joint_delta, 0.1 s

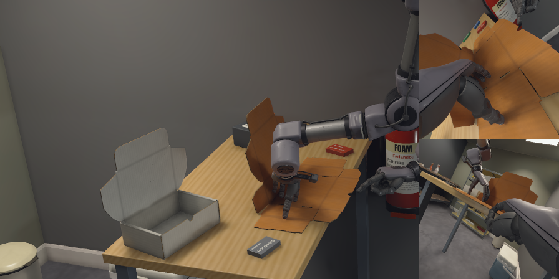R joints -28 -3 51 154 -54 -162, 163 -42 808, 56 32 -76, 77 15 62, 0, tips 33 78 94, 26 110 121, 5 40 64, -11 37 59, -27 36 55. L joints 3 -6 78 34 -76 -104, 403 119 867, 19 -3 -98, 6 100 -2, 90, tips 15 6 124, 25 -100 125, 5 -99 125, -16 -100 122, -38 -94 107. Torso joints 690. Base. Camera 166 1709 1665, 26 -91 -34, -97 -23 -11

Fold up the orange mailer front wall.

R556506415510477492500t500500500i500499500m500500500r500500500l500500500 L500499475497521488499t501500500i500503501m500500500r500500500l500497498 T499 B500500500
